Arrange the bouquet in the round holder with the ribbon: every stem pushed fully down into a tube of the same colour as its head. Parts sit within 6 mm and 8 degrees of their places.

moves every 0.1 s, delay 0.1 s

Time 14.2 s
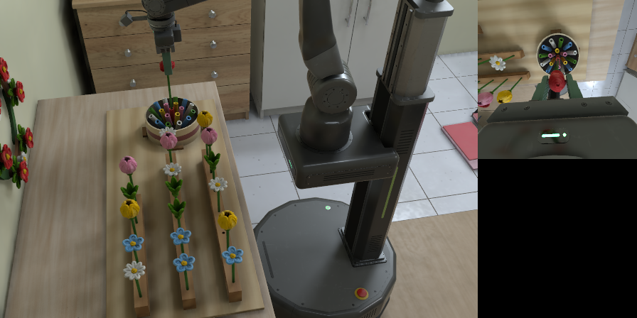C544 R452702546502600499483501598034e534605535

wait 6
R501500500500500500516
hold
hold
hold
hold
hold
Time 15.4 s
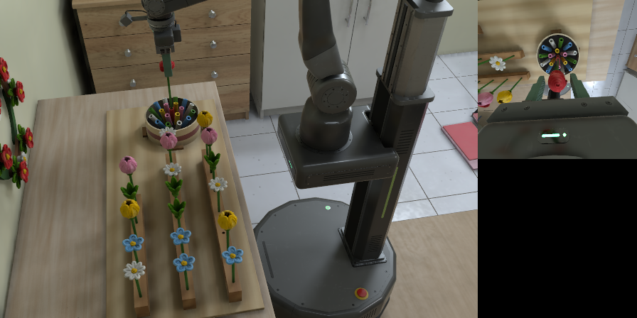C544 R452702546502600499483502598050e534605535

R501494500
R501486500
R501479499
R501475499
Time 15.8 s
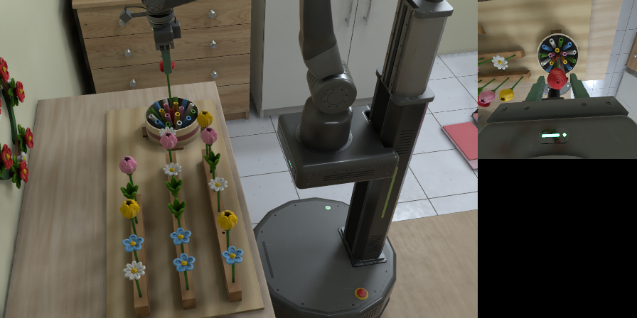C544 R452697546502600499483501598050e536604536

R503477496
R507482490
R515489479
R523495468501499500500
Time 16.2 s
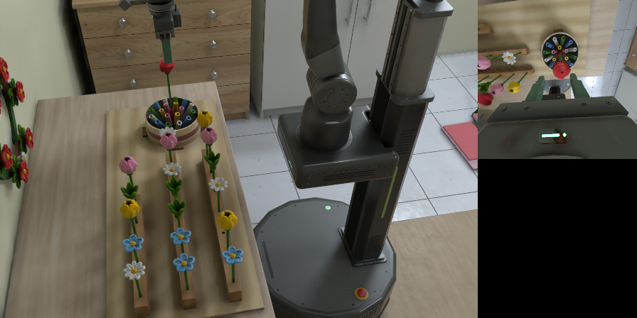C544 R455690541502600499483501598050e542603535

R528502460501498500500
R530509458500497501500
R529516458499497501500
R528521460499497500500
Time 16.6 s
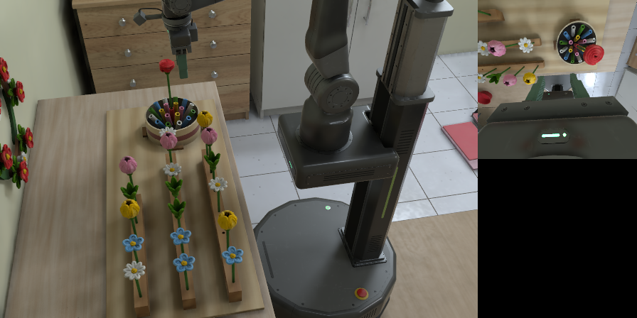C544 R467693524501600500479500598050e552601534

R526523463500497500500
R525521466500497501500
R520517473
R513514483499499500500
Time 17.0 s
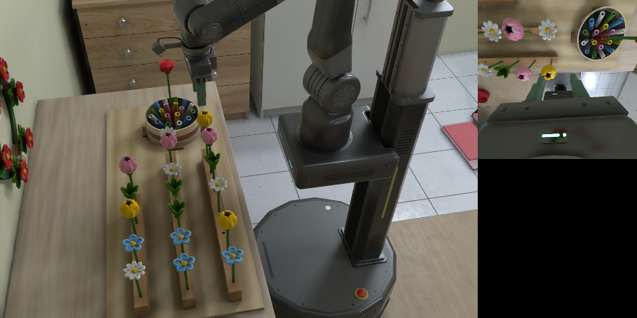C544 R477702509500600501475499597050e556601534

R506510491499499500500
R503505497
R501501500
hold
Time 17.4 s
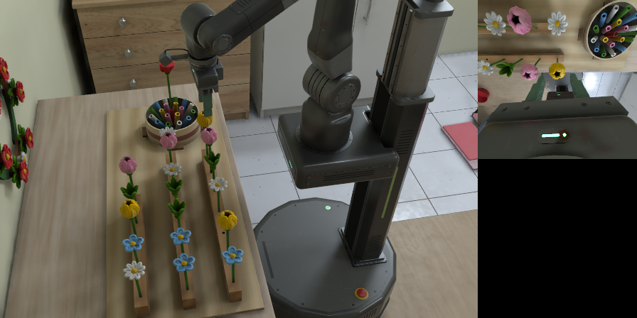C544 R479705507500600500474500597050e555601533

hold
hold
hold
R500500499
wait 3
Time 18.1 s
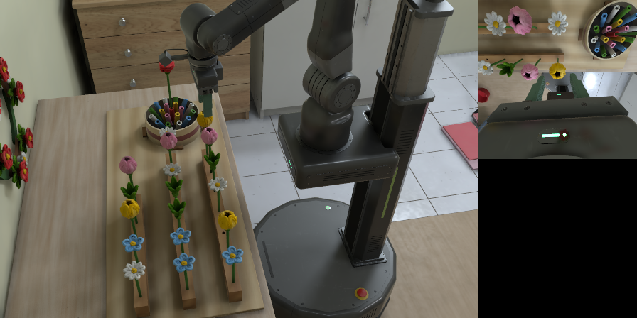C544 R479705507500600500474500597050e555601533

R499506500
R498513500
R498518500
R500519500
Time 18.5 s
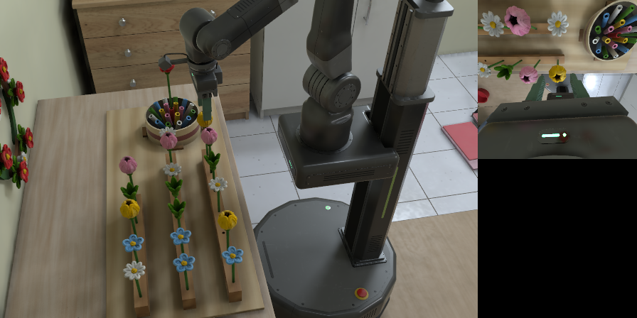C544 R478710506500600500474500597050e552601531

R500516500
R501512500
R501506500
hold
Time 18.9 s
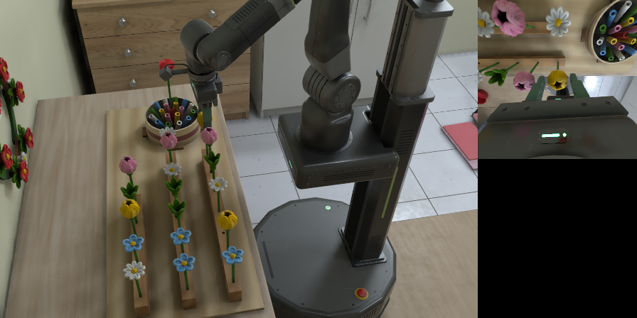C544 R478715506500600500474500597050e549602530

R500500501
R500500501500500500477
hold
hold
hold
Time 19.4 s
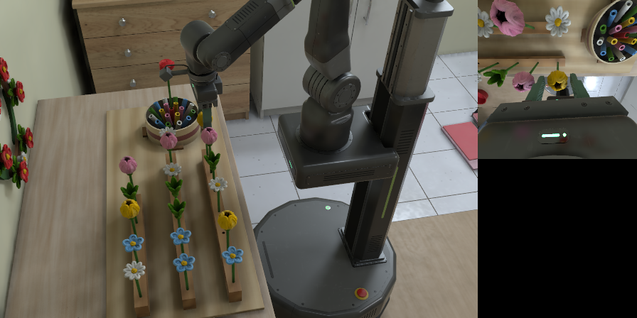C544 R478715506500600500474500597039e549602530

hold
hold
hold
hold
R500488500
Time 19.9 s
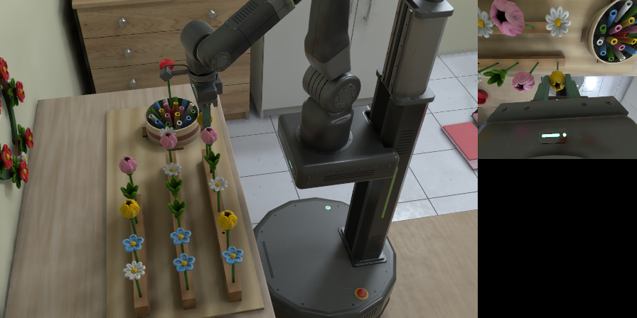C544 R478715506500600500474500597030e549602530

R500477500500500500497
R501471500
R501472502
R498474507
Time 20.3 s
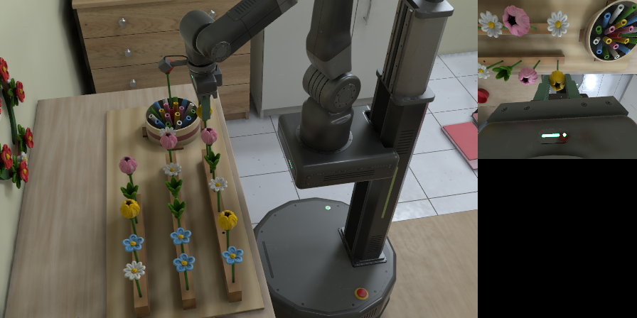C544 R478706506500600500474500597030e555601533

R495478515
R492480529
R489480541
R487482549
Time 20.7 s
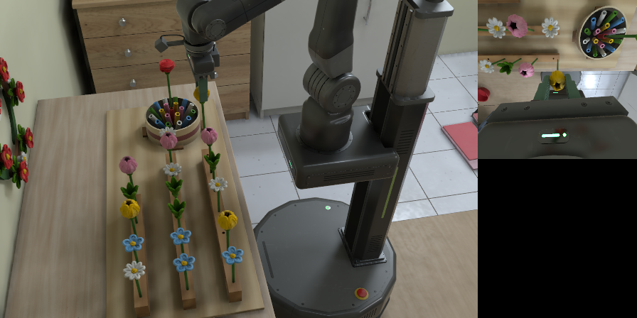C544 R475696515500600500474500597029e558601536

R487486551
R486491552500500500500
R485494552498500501500
R483498552495500503500
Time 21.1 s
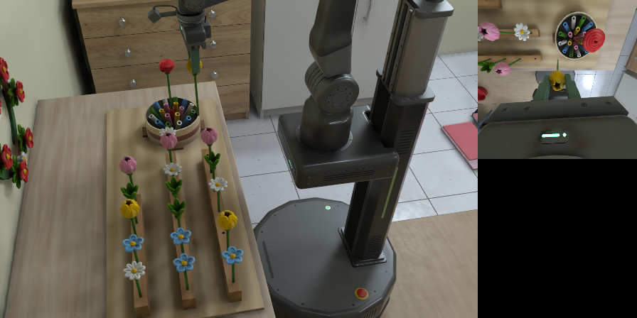C544 R469691537500600498474502597029e556601537

R482501550491500504500
R480504544489500505500
R480507537489500505500
R485509524491500505500
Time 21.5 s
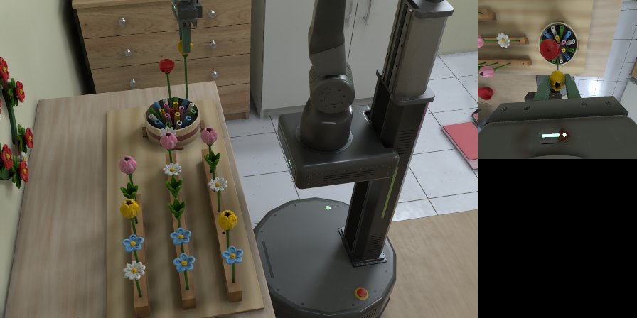C544 R461692557494598484474514596029e546602540

R490509512494500503500
R496505504497500502500
hold
hold
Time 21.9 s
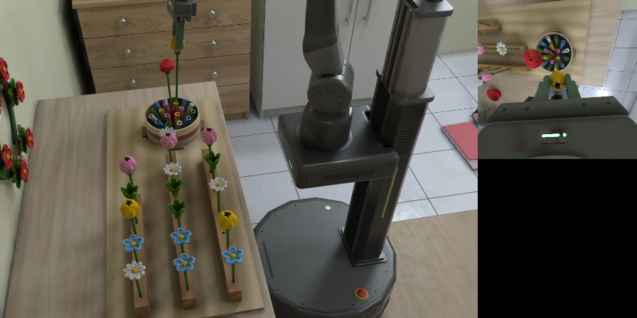C544 R457695562490596476473521594029e542603542

R501500499501500500500
hold
hold
R501502499
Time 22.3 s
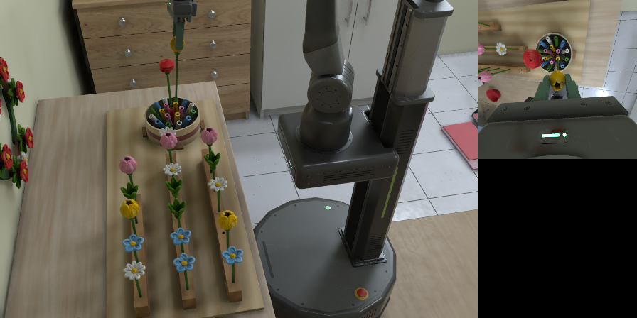C544 R457695562490597476473520594029e542603542

R501505498
R500507498
R500507498
R500508498
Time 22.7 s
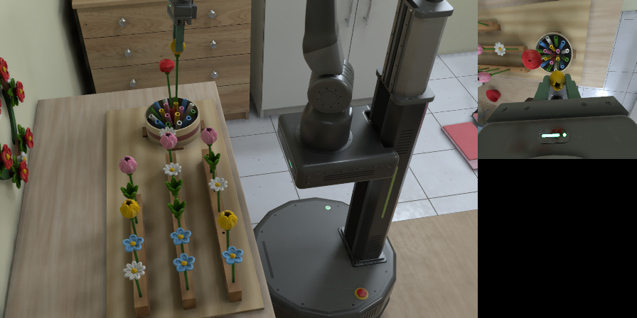C544 R457697562490597476473520594029e541603542

R500510497
R499513496
R499516496
R499518495
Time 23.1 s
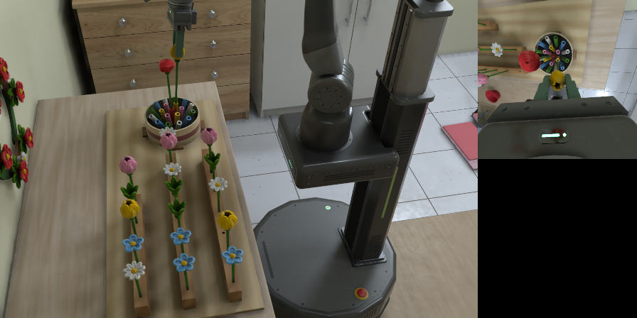C544 R457702561490597476473520594029e539603542

R499517495
R500514496
R500510497
R500506498
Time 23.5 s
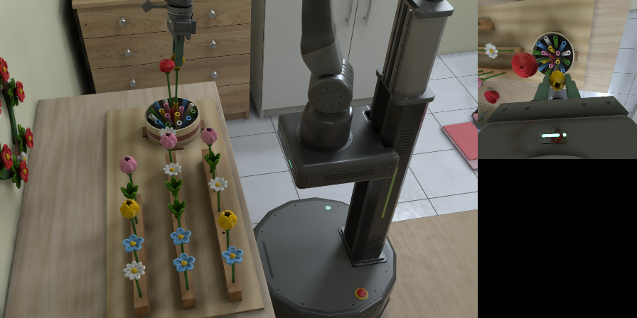C544 R456707559490597476473520594029e537604542

hold
hold
R500500499
hold
hold
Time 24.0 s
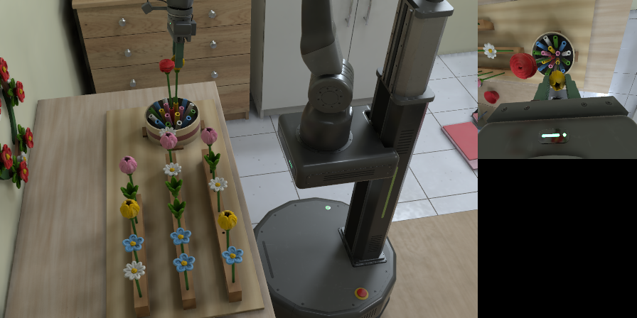C544 R456707559490597476473520594029e537604542

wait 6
R501500500500500500514
hold
hold
hold
hold
R500499499
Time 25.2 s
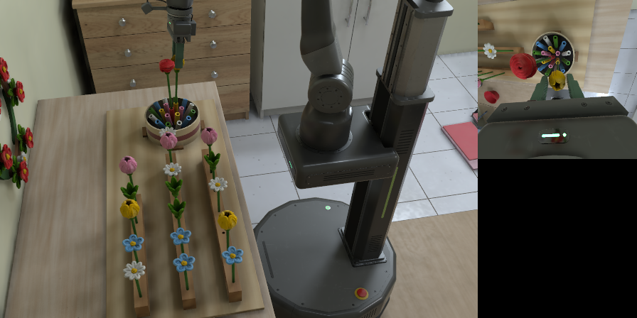C544 R456708559490597476473520594043e537604542

R501495500
R502488503
R503481505
R504476505
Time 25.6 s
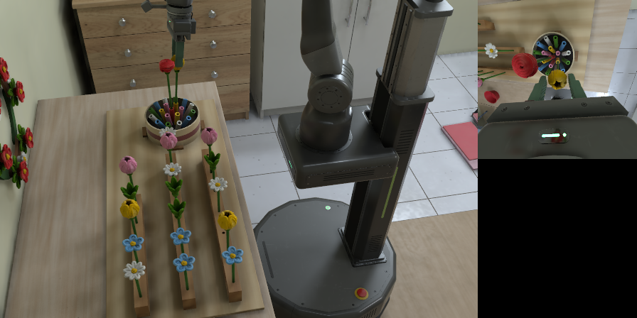C544 R457704560490597476473520594043e539603542

R504475501500500500508
R503477494500501499500
R503478482502503499500
R503478468503505498500
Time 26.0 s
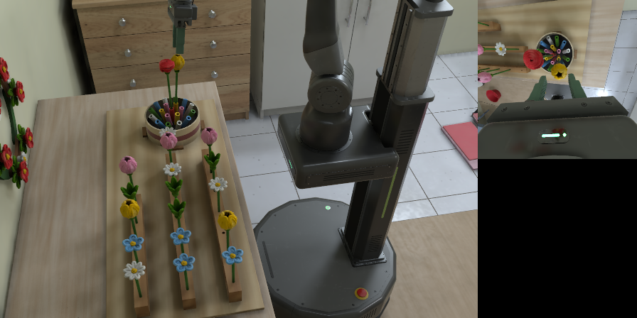C544 R458694559490597477475520595044e545602540

R504481457504506497500
R502489452505507497500
R501497450505508497500
R500504450504508497500
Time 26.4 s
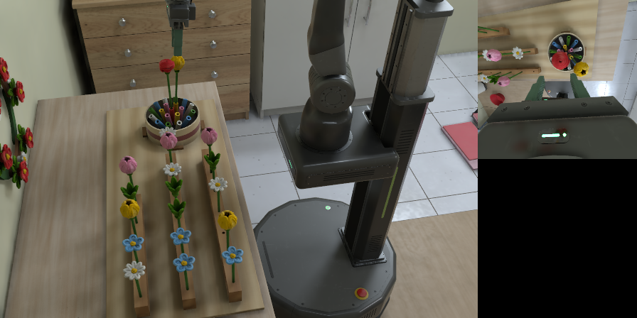C544 R459688541492599485485514598051e551601537

R499509450504508497500
R499514451504508497500
R499517452504507497500
R499518452504507497500
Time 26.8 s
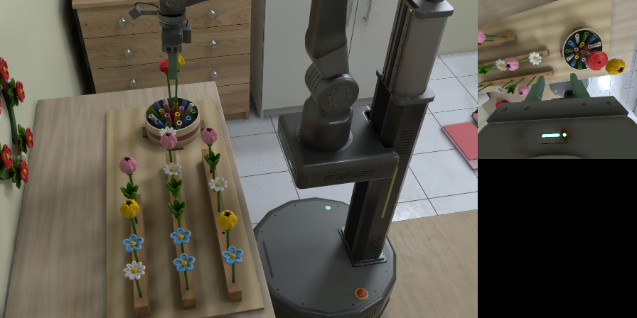C544 R458692520496600493497507600051e547602532

R498518452504507497500
R498517452504506497500
R498515454503505498500
R499512458
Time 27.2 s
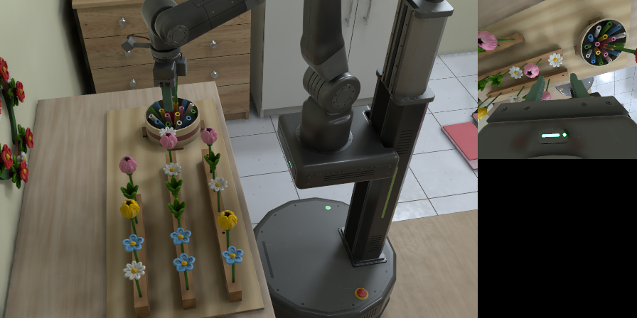C544 R457700499500600500506500600051e538605523

R500510467500502500500
R500508478
R500506488499500500500
hold
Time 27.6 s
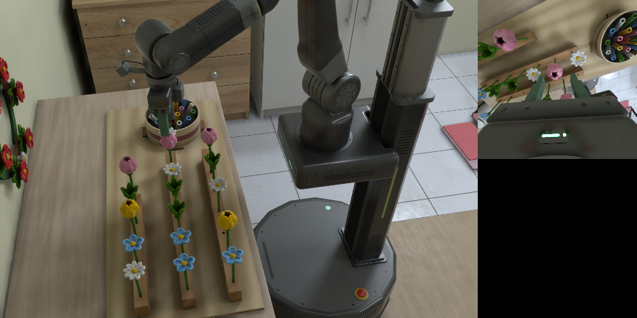C544 R457704486500600501509499600051e534606518

hold
hold
hold
hold
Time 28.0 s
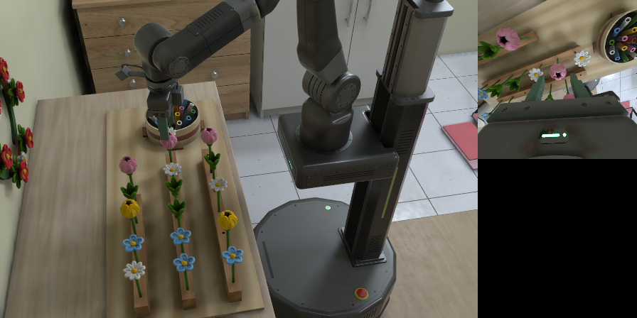C544 R457705485500600500509500600051e534606518

hold
R502499501
hold
R501499501
hold
R500501501
R500506501
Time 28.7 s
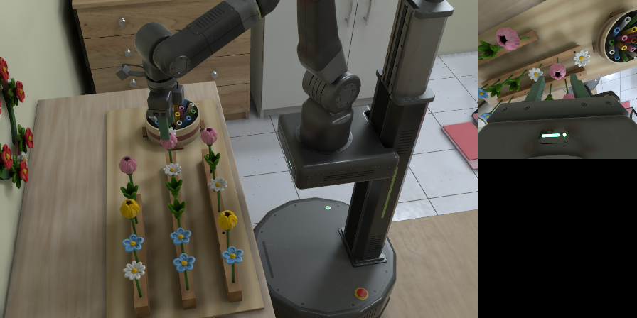C544 R457705486500600500509500600051e534606518

R500513502
R500518502
R500520501
R501517500
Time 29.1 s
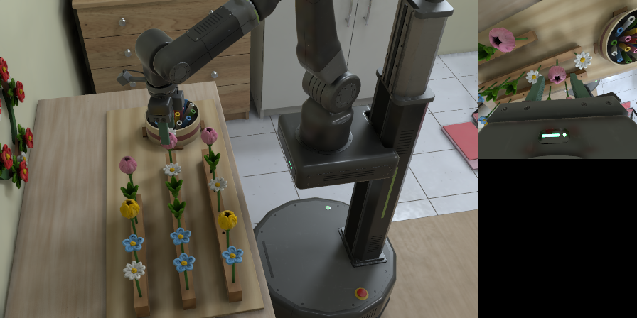C544 R457711486500600500509500600051e531607516

R501512500
hold
R501501501
R501500501500500500476
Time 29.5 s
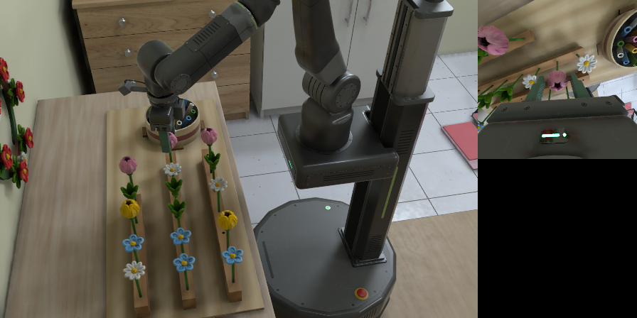C544 R457715486500600500509500600051e530608515

hold
hold
hold
hold
hold
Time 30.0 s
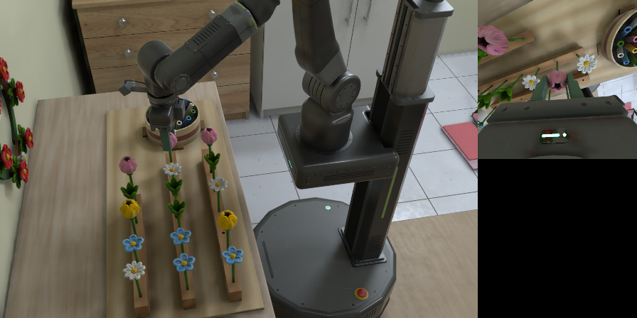C544 R457716486500600500509500600034e530608515

hold
hold
hold
R501489501500500500497
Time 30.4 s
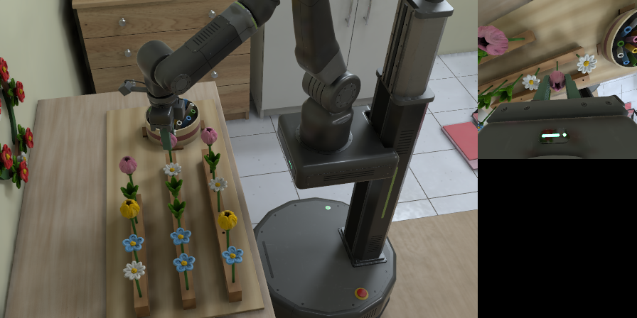C544 R457715486500600500509500600029e530608515

R501478501
R501472501
R501471501
R504476503
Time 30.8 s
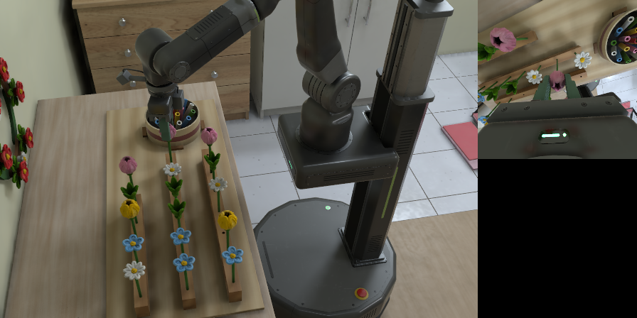C544 R457705486500600500509500600029e534606518

R509481508
R517483519
R523483531
R523484540500500501500
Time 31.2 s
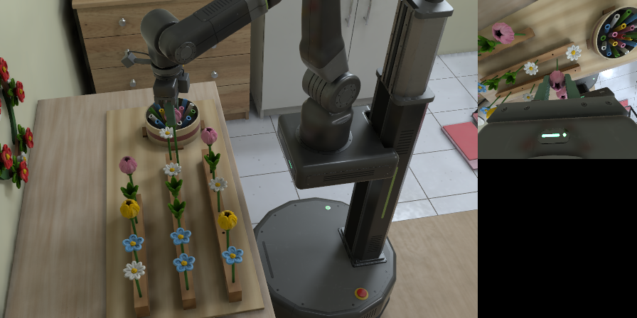C544 R463697493500600500509500600029e543603525

R520486545500500502500
R514489548500500503500
R509491550500500505500
R504493551499500506500
